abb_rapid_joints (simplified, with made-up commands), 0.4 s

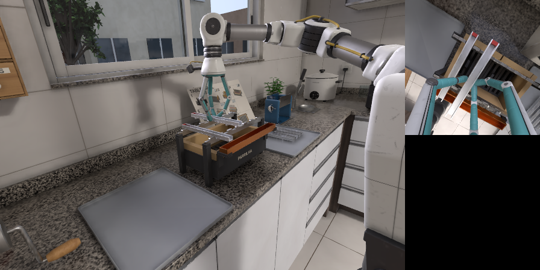R joints 114 23 -97 78 -69 94 -43, 551 -2 210, -1 4 -100, 15 -99 -5, 13, tips 0 -19 199, 4 8 196, -5 8 196. Torso joints 338. Base. Camera -21 455 421, 77 -54 -35, -59 -80 -7
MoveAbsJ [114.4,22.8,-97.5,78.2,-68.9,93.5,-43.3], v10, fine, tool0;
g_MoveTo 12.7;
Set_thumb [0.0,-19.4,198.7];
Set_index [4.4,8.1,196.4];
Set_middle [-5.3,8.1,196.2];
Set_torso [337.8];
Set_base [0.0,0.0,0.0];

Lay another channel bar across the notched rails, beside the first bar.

MoveAbsJ [113.6,22.7,-97.5,79.1,-69.4,92.3,-42.5], v30, fine, tool0;
g_MoveTo 0.0;
Set_thumb [0.0,-1.0,193.1];
Set_index [-6.1,-3.2,190.4];
Set_middle [3.6,-2.2,191.3];
Set_base [0.0,-0.3,0.0];
